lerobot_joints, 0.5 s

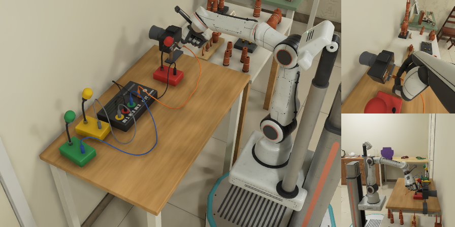R joints 14 -4 104 -43 60 84, 619 -199 138, 49 15 -86, 0 -98 -18, 0, tips 25 53 155, 26 78 157, 9 64 88, -14 62 79, -32 59 72. Torso joints 246. Base. Camera -146 1281 1266, 35 -64 -69, -88 -48 0
{"j1.pos": 14.3, "j2.pos": -3.5, "j3.pos": 103.8, "j4.pos": -43.4, "j5.pos": 59.9, "j6.pos": 83.6, "grip.pos": 0, "thumb_x.pos": 25.4, "thumb_y.pos": 53.5, "thumb_z.pos": 154.6, "index_x.pos": 26.1, "index_y.pos": 78.0, "index_z.pos": 156.8, "middle_x.pos": 8.9, "middle_y.pos": 64.3, "middle_z.pos": 88.4, "ring_x.pos": -14.5, "ring_y.pos": 61.5, "ring_z.pos": 79.1, "little_x.pos": -31.7, "little_y.pos": 59.2, "little_z.pos": 71.7, "t1.pos": 245.9, "forward.pos": 0.0, "left.pos": 0.0, "turn_left.pos": 0.0}

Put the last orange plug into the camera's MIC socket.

{"j1.pos": 13.5, "j2.pos": -0.8, "j3.pos": 100.1, "j4.pos": -44.6, "j5.pos": 63.9, "j6.pos": 81.1, "grip.pos": 0, "thumb_x.pos": 26.3, "thumb_y.pos": 58.8, "thumb_z.pos": 151.7, "index_x.pos": 27.1, "index_y.pos": 72.5, "index_z.pos": 154.1, "middle_x.pos": 8.9, "middle_y.pos": 64.3, "middle_z.pos": 88.2, "ring_x.pos": -15.0, "ring_y.pos": 61.4, "ring_z.pos": 79.3, "little_x.pos": -31.1, "little_y.pos": 59.1, "little_z.pos": 71.6, "t1.pos": 245.9, "forward.pos": -0.1, "left.pos": 0.0, "turn_left.pos": 0.0}
